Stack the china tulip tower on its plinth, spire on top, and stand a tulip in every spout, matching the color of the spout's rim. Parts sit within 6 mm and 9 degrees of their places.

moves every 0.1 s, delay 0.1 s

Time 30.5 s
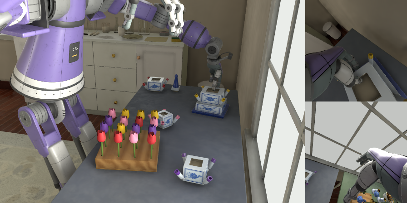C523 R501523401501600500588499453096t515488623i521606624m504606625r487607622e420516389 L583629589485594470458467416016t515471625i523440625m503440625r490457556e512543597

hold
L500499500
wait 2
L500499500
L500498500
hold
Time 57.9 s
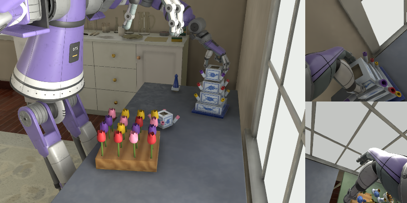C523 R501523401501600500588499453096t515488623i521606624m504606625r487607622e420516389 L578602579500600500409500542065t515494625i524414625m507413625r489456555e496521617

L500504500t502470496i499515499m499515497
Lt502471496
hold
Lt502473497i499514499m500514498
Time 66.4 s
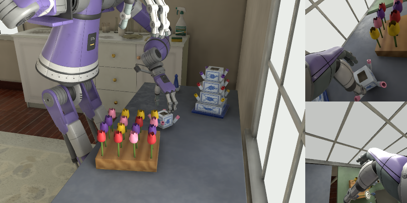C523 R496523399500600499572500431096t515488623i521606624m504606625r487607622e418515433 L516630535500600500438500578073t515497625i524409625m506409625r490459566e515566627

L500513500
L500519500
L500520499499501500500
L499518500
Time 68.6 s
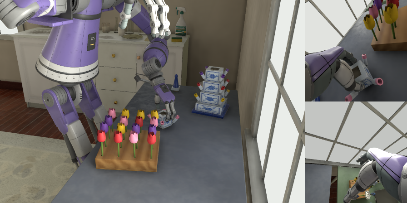C523 R496523399500600499572500431096t515488623i521606624m504606625r487607622e418515433 L516640535500600500438500579051t515488625i524422626m507422625r490459560e512570626

Lt500485498i499509499m499508498r500499497
Lt500488499i500507499m500507499
Lm500506499
L500497500t501482498i499508499m500508498r500499499
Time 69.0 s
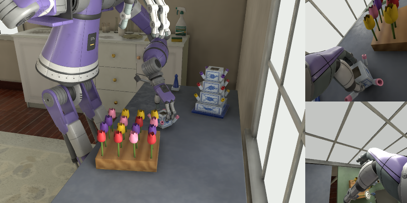C523 R496523399500600499572500431096t515488623i521606624m504606625r487607622e418515433 L516640534500600499438501579053t515490625i524422625m506422626r490458557e512570626

L500492500t501477497i499510499m499510498
L501483500t502475496i499511498m499511497r499499499
L501477500i499512498
L501476500
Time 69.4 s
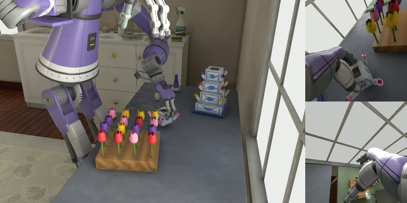C523 R496523399500600500572500431096t515488623i521606624m504606625r487607622e418515433 L516636535500600499438501579052t515489624i524422626m506422626r490457556e513569627

L500480499t501477497i499511498m500511497e508492501
L499488500
Lt501478497
L500499500
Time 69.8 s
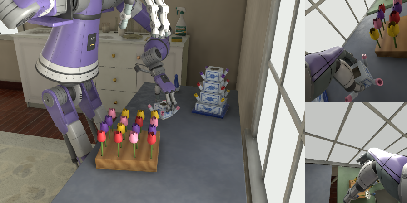C523 R496523399500600500572500431096t515488623i521606624m504606625r487607622e418515433 L516629535500600499438501579052t515489625i524422625m506422625r489457555e515566627

hold
hold
hold
L500499499
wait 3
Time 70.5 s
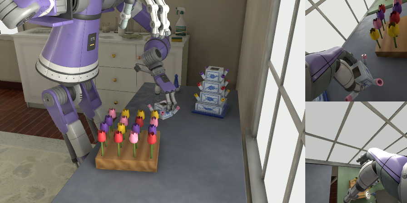C523 R496523399500600499572500431096t515488623i521606624m504606625r487607622e418515433 L516629534500600499438501579052t515489624i524422625m506422625r489457555e515566627

L504492503500498500500
L509484507500497501500
L515474511500496501500
L520467514500495500500
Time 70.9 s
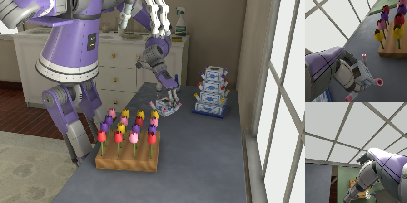C523 R496523399500600500572500431096t515488623i521606624m504606625r487607622e418515433 L518625536499600500436500577052t515489624i524422625m506422625r489457555e516564629

L523460517500494500500
L525457518500493500500
L526456519501493500500e508468516
L526456519501493500500e506468515
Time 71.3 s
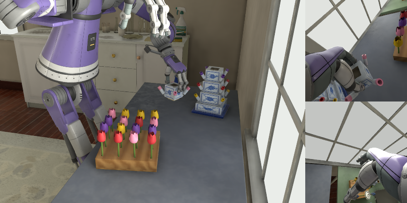C523 R496523399500600500572500431096t515488623i521606624m504606625r487607622e418515433 L529608543500600499429500570052t515489624i524422625m506422625r489457555e519554636

L526457518500493500500e503470515
L527456519500492500500e501470516
L529460522500492500500
L532465524500493500500
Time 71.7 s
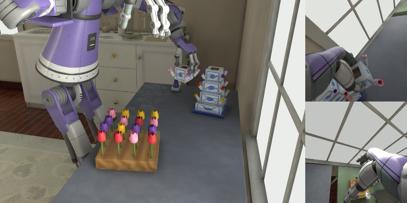C523 R496523399500600500572500431096t515488623i521606624m504606625r487607622e418515433 L540590552500600500422500562052t515489624i524423625m506422625r489457555e521540642

L537473527500492500500
L540480529500492500500
L543488531501493500500
L543494531501493500500
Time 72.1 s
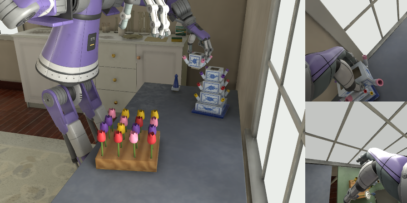C523 R496523399500600500572500431096t515488623i521606624m504606625r487607622e418515433 L556579563499600500415500553052t515489624i524423625m506422625r489457555e517531649

L541496530500493499500
L539498528500493499500
L531504523500495499500
L522510517500496500500
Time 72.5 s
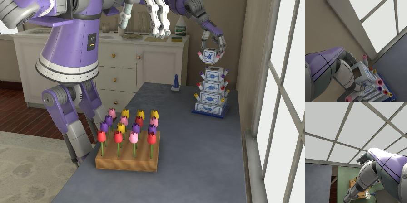C523 R496523399500600499572500431096t515488623i521606624m504606625r487607622e418515433 L574578575499600500410500544052t515489624i524423625m506422625r489457555e515527652

L512514510
L506515504
L502510501
hold
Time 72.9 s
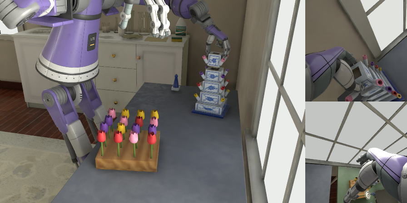C523 R496523399500600499572500431096t515488623i521606624m504606625r487607622e418515433 L578584579499600500409499542052t515489624i524423625m506422625r489457555e515528652

hold
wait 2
L500500500500499499500
L500502500500499498500
L499503500500500498500
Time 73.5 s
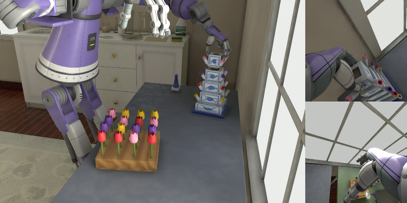C523 R496523399500600499572500431096t515488623i521606624m504606625r487607622e418515433 L579585579500600500409500542052t515489624i524423625m506422625r489457555e515529652

L499503499
L500503499
L500504500
L500505500
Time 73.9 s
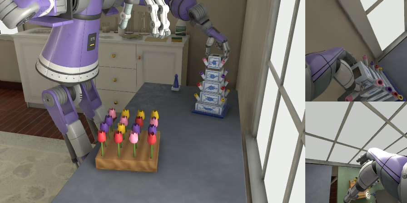C523 R496523399500600499572500431096t515488623i521606624m504606625r487607622e418515433 L578586579502600500409502542052t515489624i524423625m506422625r489457555e515529652

L500505500
L500504500
L500503500
hold
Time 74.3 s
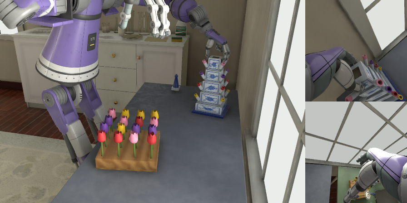C523 R496523399500600499572500431096t515488623i521606624m504606625r487607622e418515433 L579589579502600500409502542052t515489624i524423625m506422625r489457555e515530652

hold
L499502500t501489500i500505500m500505499
Lt501500500i500500501m500501500
Lt500501500i500499500m500499500
Lt500501500i500498500m500498500
Lt500501500i500498499m500498500
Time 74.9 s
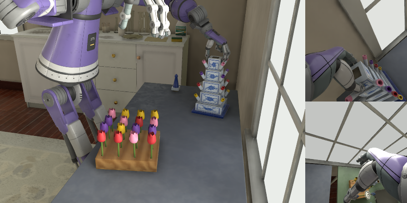C523 R496523399500600500572500431096t515488623i521606624m504606625r487607622e418515433 L578589579502600500409502542055t515491625i524422626m506422625r489457555e515530652

L500501500t500502500i500497500m500497500
Lt500507500i500491500m500490500r500501504
Li500490500m500489500r500501505
Lt500504500i500492500m500492500r500500506
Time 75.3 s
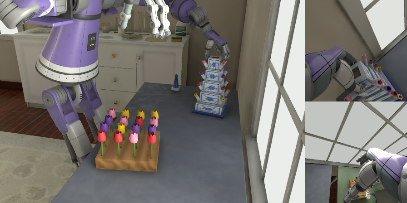C523 R496523399500600500572500431096t515488623i521606624m504606625r487607622e418515433 L578589579502600500409502542062t515494625i524417626m506417625r489458556e515530652

Lr501501506
Lt500499500
Lr500502504
Lr500501502
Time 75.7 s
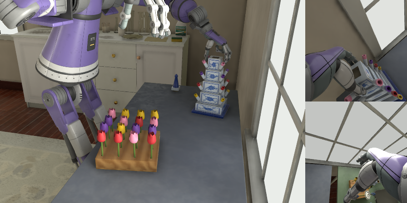C523 R496523399500600499572500431096t515488623i521606624m504606625r487607622e418515433 L578589579502600500409502542074t515498625i524409626m506409625r490459564e515530652

hold
L500495500
L500488500
L499477503500501499500
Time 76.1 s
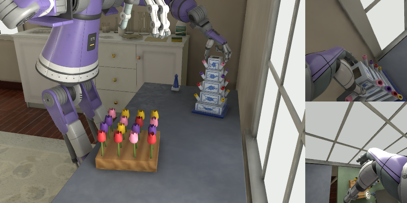C523 R496523399500600499572500431096t515488623i521606624m504606625r487607622e418515433 L578588579502600500409502542073t515497625i524409626m506409625r490460566e515530652

L496467507500502500500
L489469518500506500500t500495500i500505500m500505500
L479484533500511501500t500490500i500510500m500511500
L473496543500514501500t500489500i500511500m500512500
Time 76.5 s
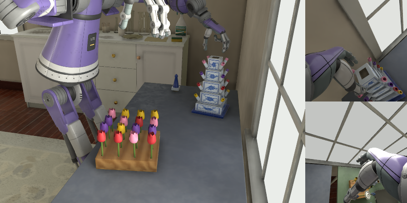C523 R496523399500600500572500431096t515488623i521606624m504606625r487607622e418515433 L575576584502600500412502548068t515495625i524412626m506412626r490460566e511524656

L471502545500515501500t500490500i500511500m500511500e458463523
L471505546500516501500t500497500i500505500m500505500e458466518
L472508545500516500500t500498500i500504500m500503500e462472512
L473514544500516500500t500497500e469481508
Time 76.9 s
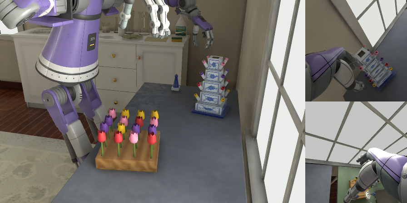C523 R496523399500600500572500431096t515488623i521606624m504606625r487607622e418515433 L563577604501600500425501566046t515485625i524423626m506424626r490460566e494508667

L475521542500516501500t500499500m500502500e474495508
L477530538500517501500t501492499i500505499m500505499r500500499
L479536534500517501500t500498500i500500499m500500499r500500501
L481538531501516500500i500499500m500498500r500500501
